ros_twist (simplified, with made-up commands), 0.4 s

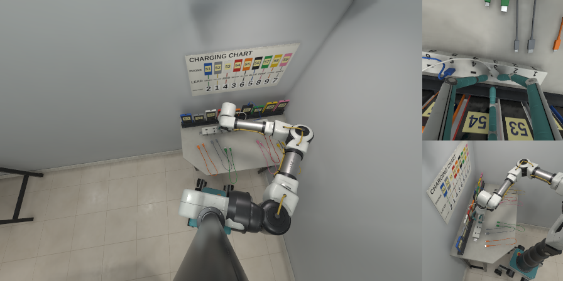R 553 37 57, 17 10 -98, -1 100 10, 28, tips 0 -20 199, 18 10 199, -18 10 199. Base. Camera 38 6 1080, 35 7 -93, 20 -98 0

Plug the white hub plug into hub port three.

twist: {linear: {x: -0.006, y: 0.003, z: 0.039}, angular: {x: 0.01, y: -0.02, z: 0.06}}
gripper: {position: 0.028}
thumb: {thumb_x: 0.000, thumb_y: 0.000, thumb_z: 0.000}
index: {index_x: 0.000, index_y: 0.000, index_z: 0.000}
middle: {middle_x: 0.000, middle_y: 0.000, middle_z: 0.000}
cmd_vel: {linear: {x: 0.000, y: 0.000}, angular: {z: 0.000}}
